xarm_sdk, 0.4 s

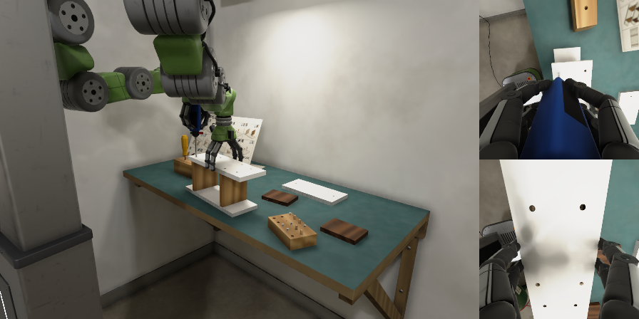R 577 126 161, 1 0 -100, 98 -22 1, 113, tips 19 -65 147, 18 64 147, -18 64 147, -18 -65 147. L 569 270 289, 0 -1 -100, 95 -32 0, 18, tips 21 15 144, 18 -19 145, -18 -17 145, -18 17 145. Base. Camera -273 -617 503, 75 59 -28, 62 -79 0
right.set_servo_cartesian([576.7, 126.0, 161.2, 179.4, -0.4, 77.2])
right.set_gripper_position(761)
right.move_thumb(18.8, -65.0, 147.4)
right.move_index(18.4, 63.9, 147.5)
right.move_middle(-18.4, 63.7, 147.2)
right.move_ring(-18.4, -64.8, 147.3)
left.set_servo_cartesian([568.8, 270.3, 289.3, -179.9, 0.5, 71.1])
left.set_gripper_position(119)
left.move_thumb(21.2, 15.1, 144.3)
left.move_index(18.4, -18.5, 145.1)
left.move_middle(-18.4, -16.6, 145.2)
left.move_ring(-18.4, 17.3, 145.4)
base.move(0.0, 0.0, 0.0)

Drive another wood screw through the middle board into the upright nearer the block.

right.set_servo_cartesian([577.5, 127.3, 159.0, 179.6, -0.2, 77.2])
right.set_gripper_position(686)
right.move_thumb(18.7, -66.2, 147.3)
right.move_index(18.4, 64.9, 147.5)
right.move_middle(-18.4, 64.7, 147.2)
right.move_ring(-18.4, -65.0, 148.2)
left.set_servo_cartesian([570.0, 270.1, 291.5, -179.6, 0.6, 69.6])
left.set_gripper_position(21)
left.move_thumb(18.4, -17.2, 124.4)
left.move_index(18.4, 28.4, 112.4)
left.move_middle(-14.4, 30.1, 111.0)
left.move_ring(-18.4, -30.3, 111.7)
base.move(0.0, -0.1, 0.0)
